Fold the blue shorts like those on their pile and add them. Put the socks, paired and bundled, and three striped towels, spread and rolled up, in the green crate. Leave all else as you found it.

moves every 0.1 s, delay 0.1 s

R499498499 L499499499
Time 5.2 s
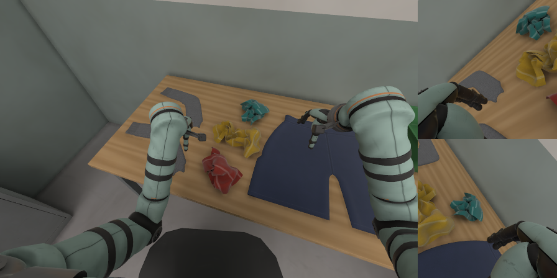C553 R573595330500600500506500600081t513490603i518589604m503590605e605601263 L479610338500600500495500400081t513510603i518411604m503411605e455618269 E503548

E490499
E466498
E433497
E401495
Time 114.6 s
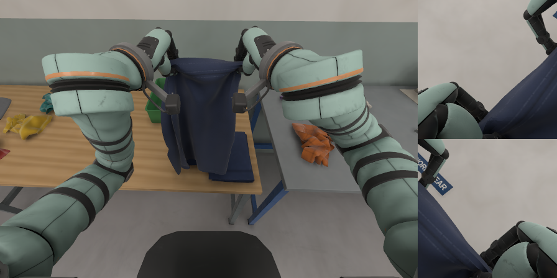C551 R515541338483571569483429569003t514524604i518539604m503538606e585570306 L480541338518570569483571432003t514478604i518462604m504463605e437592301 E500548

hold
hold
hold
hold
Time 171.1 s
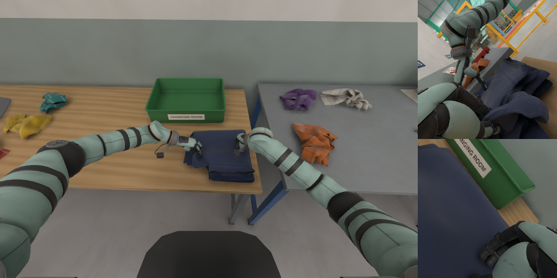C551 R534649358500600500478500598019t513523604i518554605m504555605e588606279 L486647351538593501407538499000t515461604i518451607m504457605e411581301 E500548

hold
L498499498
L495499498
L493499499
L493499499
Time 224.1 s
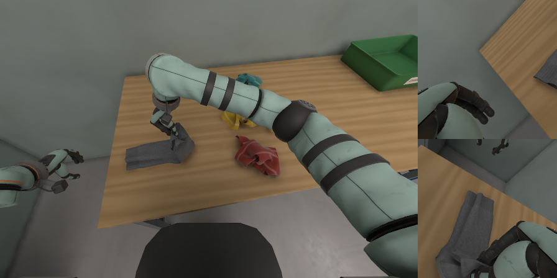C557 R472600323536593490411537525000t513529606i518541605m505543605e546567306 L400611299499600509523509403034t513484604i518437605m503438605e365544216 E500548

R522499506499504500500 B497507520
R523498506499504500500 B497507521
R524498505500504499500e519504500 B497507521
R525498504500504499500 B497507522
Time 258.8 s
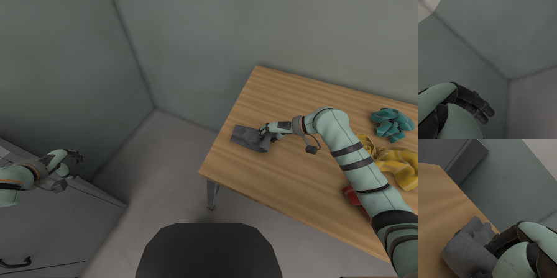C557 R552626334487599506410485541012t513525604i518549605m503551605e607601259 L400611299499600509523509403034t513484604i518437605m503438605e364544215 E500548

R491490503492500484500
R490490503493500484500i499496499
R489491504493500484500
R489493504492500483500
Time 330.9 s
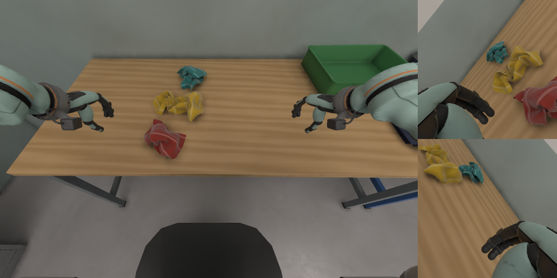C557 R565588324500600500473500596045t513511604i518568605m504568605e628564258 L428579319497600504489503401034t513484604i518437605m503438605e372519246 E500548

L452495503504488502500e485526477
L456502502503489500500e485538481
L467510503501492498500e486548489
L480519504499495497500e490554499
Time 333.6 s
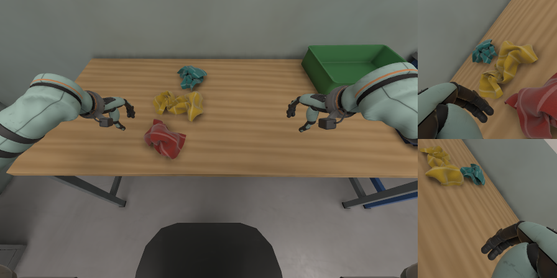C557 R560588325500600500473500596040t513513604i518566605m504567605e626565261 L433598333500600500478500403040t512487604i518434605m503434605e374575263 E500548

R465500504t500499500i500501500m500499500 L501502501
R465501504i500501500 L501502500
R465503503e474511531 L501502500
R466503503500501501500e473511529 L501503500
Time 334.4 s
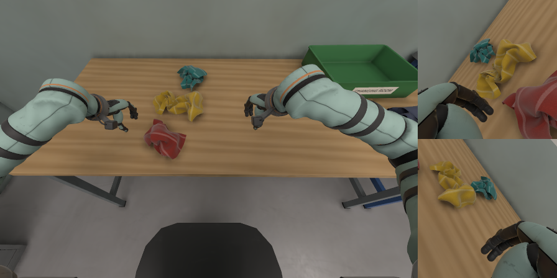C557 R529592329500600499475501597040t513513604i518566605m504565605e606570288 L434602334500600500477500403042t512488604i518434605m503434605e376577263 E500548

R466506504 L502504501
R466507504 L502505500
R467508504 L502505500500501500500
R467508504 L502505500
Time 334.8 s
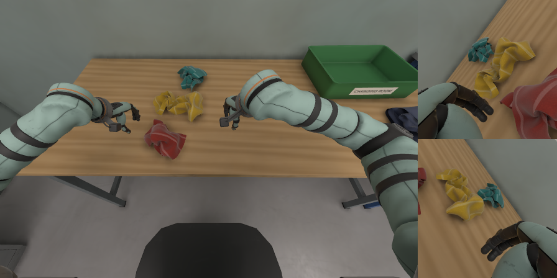C557 R514596331501600500475501597040t513513604i518566605m504565605e592573296 L435605335500600500477500403042t512488604i518434605m503434605e377579263 E500548

R468508505500501501500 L501506500
R468509505 L501506500
R468510505 L502506501
R468511504 L503506501
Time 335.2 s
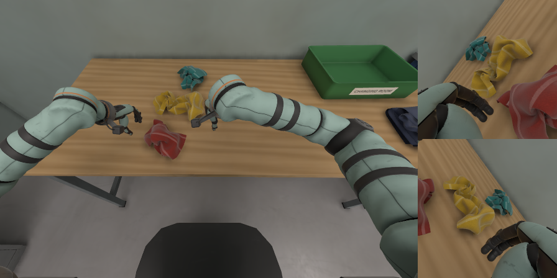C557 R499600334501600499476501597040t513513604i518566605m504565605e578575301 L435608336499600500476500403042t512488604i518434605m503434605e378581262 E500548

R469512505 L502506500
R471514505 L502507500
R472517504 L502508500
R473518505501500501500 L502509500
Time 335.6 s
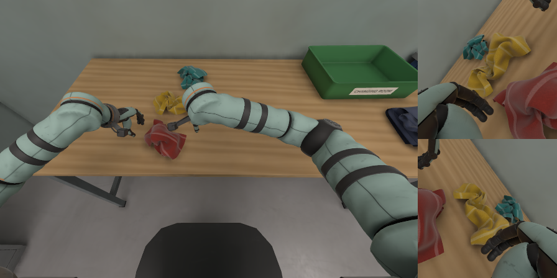C557 R485607337501600499476501597040t513513604i518566605m504565605e565578303 L436612336500600500476500403042t512488604i518434605m503434605e379584262 E500548

R473519505 L503510500
R474519505 L503509500
R480515504 L502506500
R488509503 L501504500
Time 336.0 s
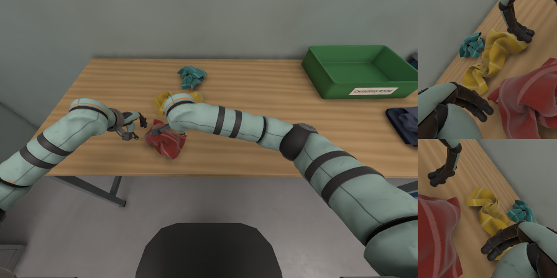C557 R473616339501600500476501597040t513513604i518566605m504565605e553581301 L436616337500600500476500403042t512488604i518434605m503434605e380587261 E500548

R495504501
hold
hold
hold
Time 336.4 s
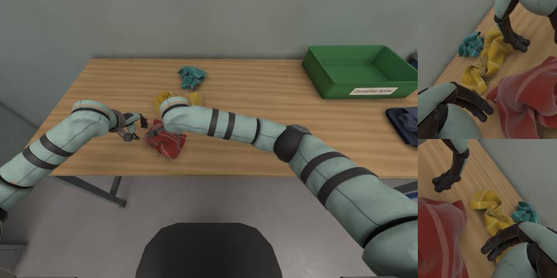C557 R471618340500600500476500597040t513513604i518566605m504565605e549581301 L436617337500600500476500403042t512488604i518434605m503434605e381587261 E500548

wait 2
L502498499
R502499500
hold
R501498499
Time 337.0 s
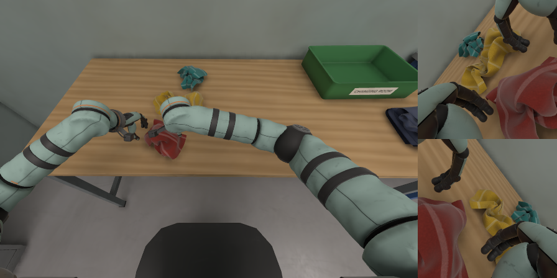C557 R471618340500600500476500597040t513513604i518566605m504565605e550581301 L437617337500600500476500403042t512488604i518434605m503434605e381587261 E500548

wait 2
R501504499 L501504500
R501509499 L502509500e505510498
R501511500 L502511500
R501511500 L502511500
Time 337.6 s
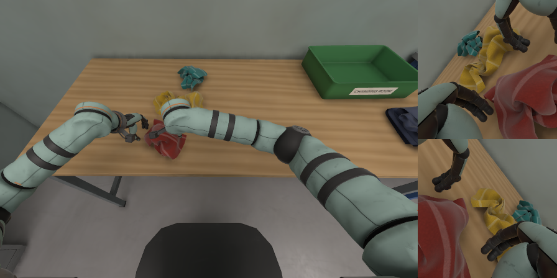C557 R471620340500600500475500597040t513513604i518566605m504565605e550582300 L437620337500600500476500403042t512488604i518434605m503434605e382589261 E500548

R500511499 L502510500
R500511499 L502510500
R501510500 L502510500
R501509499 L502510500
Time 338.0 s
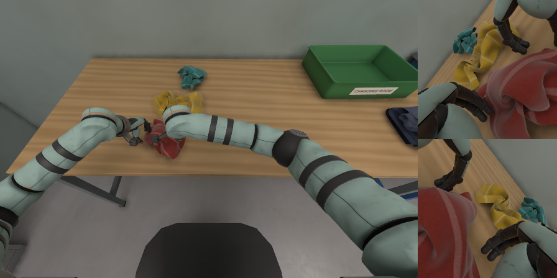C557 R470626340500600500476500597040t513513604i518566605m504565605e549584299 L437625338500600500476500403042t512488604i518434605m503434605e383592260 E500548

R501505499 L502506499
R501501499
L501498499
hold
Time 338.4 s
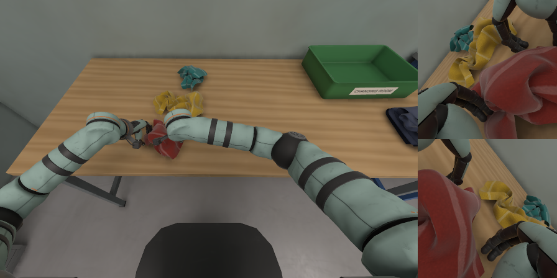C557 R470629340500600500476500597040t513513604i518566605m504565605e549586298 L438628338500600500476500403042t512488604i518434605m503434605e384594259 E500548

R501499499
R501502499 L501501499
R501503499 L501504499
R501503499 L500503499
R501502499 L500501499500499499500
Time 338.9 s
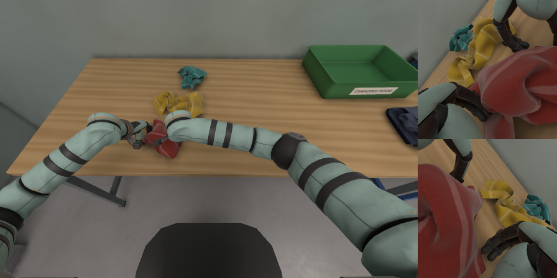C557 R471630340500600500476500597040t513513604i518566605m504565605e549586298 L438630338500600500476500403042t512488604i518434605m503434605e385594259 E500548

R501501499
R501500499 L501499499500500500500
R501501499 L501499499
R501501499 L501500499
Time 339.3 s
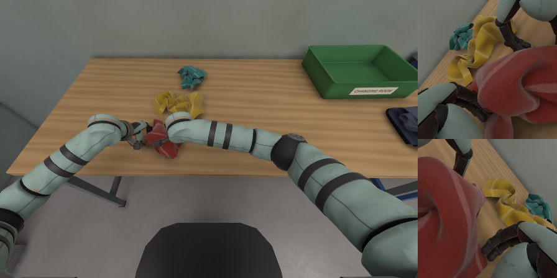C557 R471631340500600500476500597040t513513604i518566605m504565605e549587298 L437630338500600500477500403042t512488604i518434605m503434605e385595258 E500548

R501502499
hold
hold
hold
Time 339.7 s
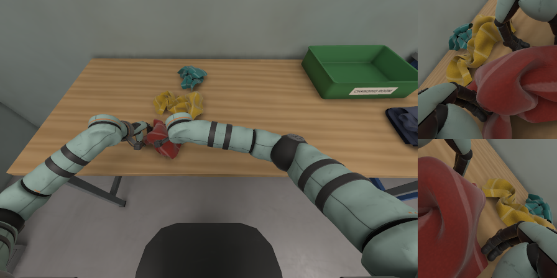C557 R470632341500600501476499597040t513513604i518566605m504565605e549587298 L437631338500600500476500403042t512488604i518434605m503434605e385595258 E500548

L501499500
L501500500
R501501499
Rt500499500i500500501
L500500499
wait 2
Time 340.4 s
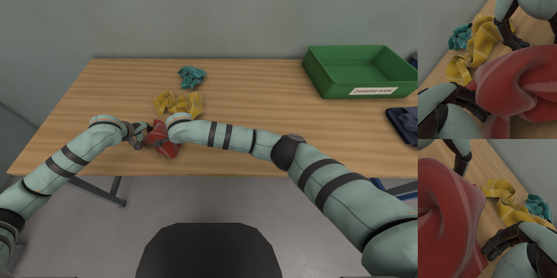C557 R470631341500600501476499597040t513513604i518565605m504565605e549587298 L437631338500600500476500403042t512488604i518434605m503434605e385595258 E500548

hold
hold
Li500499500
R501501499 L501500499
L501501499
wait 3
Ri500500499
hold
Lm500499500
Rt500501500
hold
Rt500505500i500496501m500495500 Lt500495500i500505500m500504500
hold
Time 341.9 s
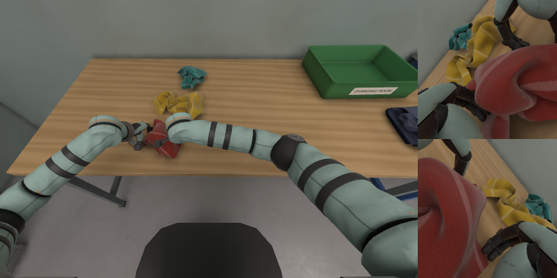C557 R470632341500600500476500597041t513513604i518566605m504566605e549587298 L437631338500600501476501403042t512488604i518433605m503433605e385595258 E500548

R501501500m500495500 Lt500495500m500504500
R501502499t500504500i500495500m500495500 Lt500496500i500505500m500504500
Rt500504500i500494500m500495500 Lt500496500i500505500m500504500
Rm500495500 Li500505500m500504500
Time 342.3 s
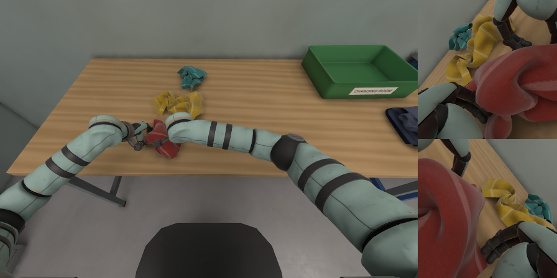C557 R470631341500600501476499597032t513517604i518564606m504560605e549587298 L437631338500600501476501403033t513483604i518437605m503437605e385595258 E500548

Rt500504500i500494500m500495500 Lt500497500i500505500m500504500
R501501499t500504500i500493500m500495500 Lt500497500i500505500m500504500
Rt500504500m500495500 Lt500496500i500505500m500504500
R501502499t500504500i500493500m500495500 Li500506500m500504500
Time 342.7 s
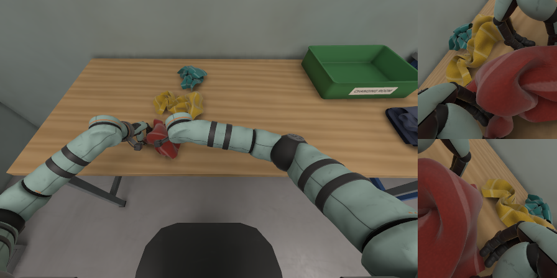C557 R470631341500600501476499597023t513522604i518560606m504554605e549587298 L437631338501600501477501403026t513480604i517441605m504442605e385595258 E500548

Rt500504500i500493499m500495500 Lt500496500i500506500m500504500
Rt500504500i500492499m500495500 Lt500496500i500506500m500504500
Rt500504500i500499500m500494500 Li500506500m500504500
R501501499t500505500 Lt500496500i500507499m500505500
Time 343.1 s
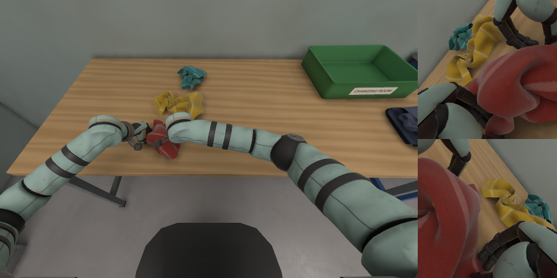C557 R470631341500600501476499597013t513525605i518553605m504549605e549587298 L437631338501600501477501403016t513475604i517446606m504447605e385595258 E500548

Rt500505500i500503500m500495500 Lt500496500i500507499m500505500
Rt500505500m500495500 Lt500496500i500506500m500505500
Rt499506500m500495500 Lt500496500i500505500m500505500
Rt499506500m500495500 Lt500495500i500505500m500505500
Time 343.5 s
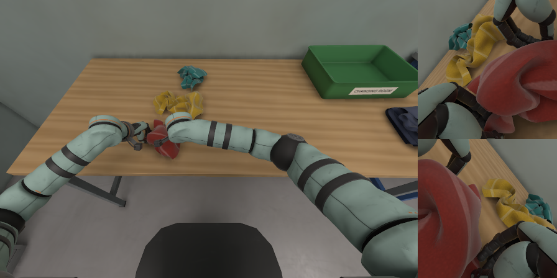C557 R470631341500600500475500597006t513529605i518553605m504543605e549587298 L437631338500600500477501403006t513471605i517453605m504452605e385595258 E500548

R501502499t500506500 Lt500495500i500506499m500505500
Rt500506499 Lt500494500i500506499m500505500
Rt500507499 Lt500496499i500506498m500506499
Rt501508497i500496499m500497498 Lt501486496i499509497m500505498
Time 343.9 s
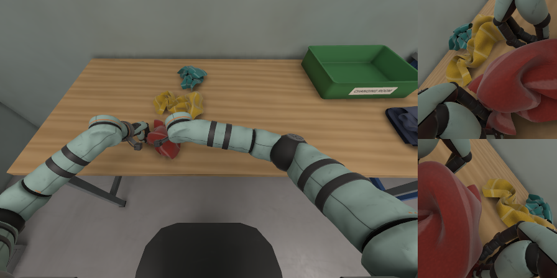C557 R470631341500600500475500597000t513534605i518554605m504540606e549587298 L437631338500600500476501403002t513471606i518457606m503456606e385595259 E500548

R501501500t502518493i499490497m500493496 Lt502475490i498515493m501508496
Rt503526487i499484494m501490494 Lt503467484i497519490m501510494
Rt502523487i499486494
R501500499 Lt503469485
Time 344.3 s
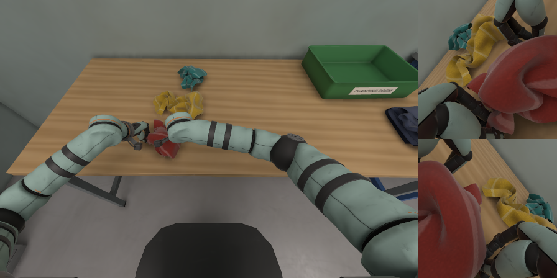C557 R470632341500600500475500597000t513545602i517550604m503535603e549587298 L437631338500600500476500403000t513470606i518458605m504458605e385595258 E500548

Rt504516490
R501501499t504515491
hold
L501502499
Ri500487495
hold
L501501499
hold
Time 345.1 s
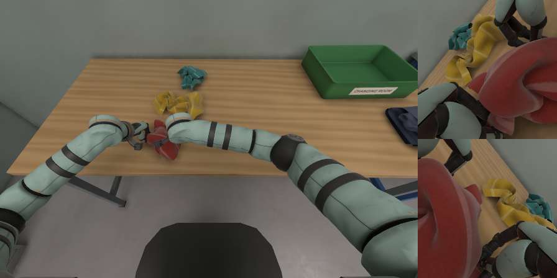C557 R470632341500600500476500597000t512548600i519549604m504533602e549587298 L437631338500600500476500403000t514469605i519458605m505458605e385595259 E500548

R501501499500499500500t504513492i498490496
hold
hold
hold
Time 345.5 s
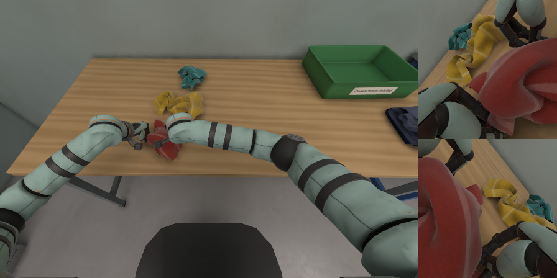C557 R470632341500600500475500597000t511550599i518546603m504533602e549587298 L437631338500600500476500403000t514469605i519458605m505458605e385595258 E500548

hold
L501502499
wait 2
R502498500t504507496i499494498m500500499
Rt502490503i500504501m499512503
R503496500t502474505i500516502m499527504
R503493499t502463505i500519502m499529504
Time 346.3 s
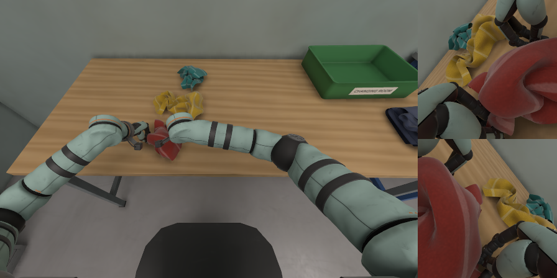C557 R471632341500600500475500597000t512549599i519549604m504535601e549587298 L437631338500600500476500403000t514469605i519458605m505458605e385595258 E500548

R503492499i499516501m499528504
R503492500m501514500
R502492500
R502491499m501503500
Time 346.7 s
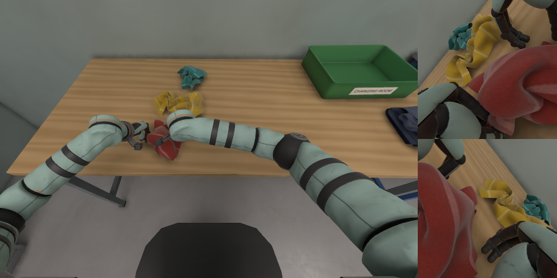C557 R472629341500600500475500597039t513514604i518567605m503565605e550586298 L437631338500600500476500403000t514469605i519458605m505458605e385595258 E500548

R502491498500501500500
R502492498
R502492498
R502492498
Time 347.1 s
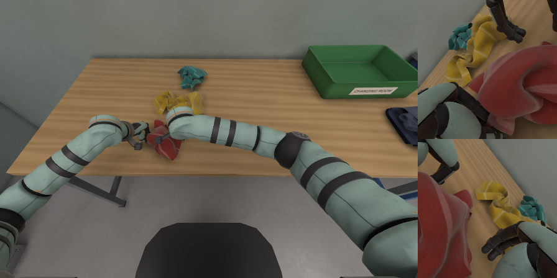C557 R472626340500600500476500597042t513512604i518567605m504567605e551586299 L437631338500600500476500403000t514469605i519458605m505458605e385595258 E500548

R502492498
R502492498
R502492498
R502492498
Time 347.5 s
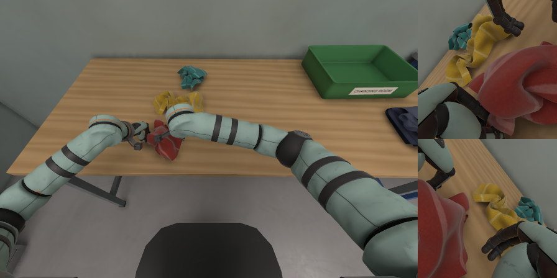C557 R473623340500600500476500597042t513512604i518567605m504567605e552585299 L437631338500600500476500403000t514469605i519458605m505458605e385595258 E500548

R501492498
R501493497
R501494497
R501495498
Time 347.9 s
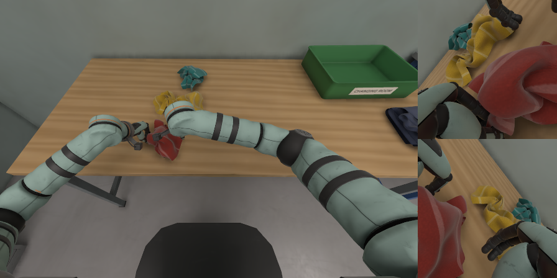C557 R473620339500600500475500597042t513512604i518567605m504567605e552584300 L437631338500600500476500403000t514469605i519458605m505458605e385595258 E500548

hold
hold
hold
R495500499499502500500t500501500m500499500
R490502499499503500500t500508500i500495500m500497500
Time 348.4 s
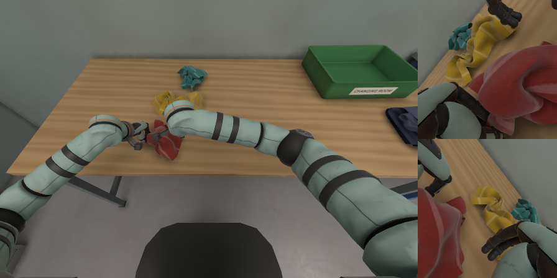C557 R473619339500600500476500597042t513512604i518567605m504567605e552584300 L437631338500600500476500403000t514469605i519458605m505458605e385595258 E500548

R488503498500504500500t500502500i500498500
R489504498501504500500t500506500i500497500
R491506499500505500500t500498500
R493509499500505500500
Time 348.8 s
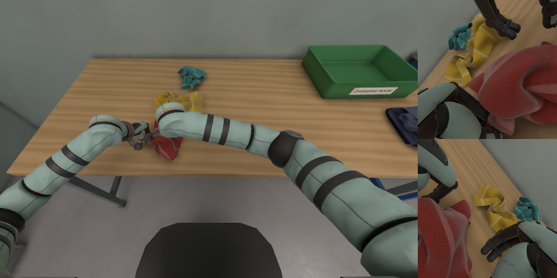C557 R468621338500600500481500598035t513517604i518564605m504564605e546584299 L437631338500600500476500403000t514469605i519458605m505458605e385595258 E500548

R497511499
R500511499
R501511499e500501499
R501511499e500501500
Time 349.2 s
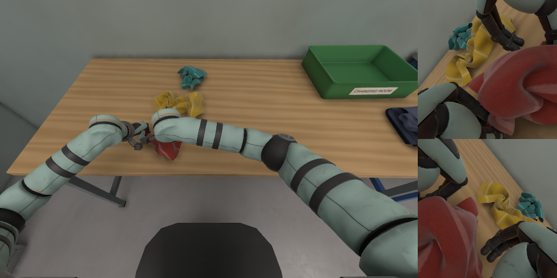C557 R466626338501600499486501599036t513515604i518564605m504564605e542586297 L438631338500600500476500403000t514469605i519458605m505458605e385595258 E500548

R501506499
hold
R501499500
hold
R501499499
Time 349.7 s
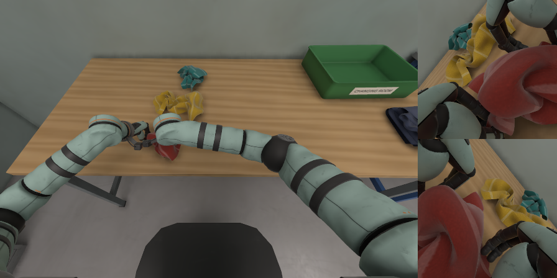C557 R466629338500600500485500599036t513515604i518564605m504564605e543586297 L438631338500600500476500403000t514469605i519458605m505458605e385595258 E500548

R501503499500501501500
R501506500
R501502500
R500498499
